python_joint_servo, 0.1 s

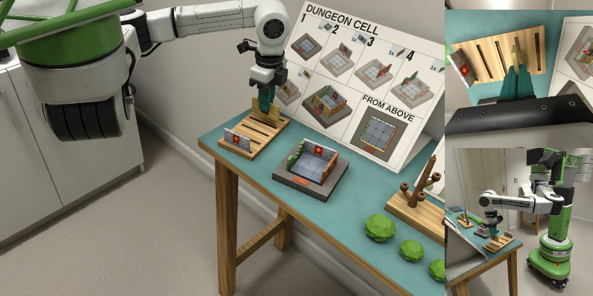R joints -55 80 84 98 -81 -97 37, 797 40 79, 0 0 -100, 98 19 0, 6. Torso joints 346. Camera 140 -515 675, 51 56 -66, 74 -68 -1
arm.servo_j([-0.959, 1.404, 1.470, 1.708, -1.416, -1.691, 0.652])
arm.gripper.move(0.006)
torso.move(0.346)

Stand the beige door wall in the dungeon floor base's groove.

arm.servo_j([-0.909, 1.437, 1.437, 1.768, -1.462, -1.726, 0.533])
arm.gripper.move(0.000)
torso.move(0.347)
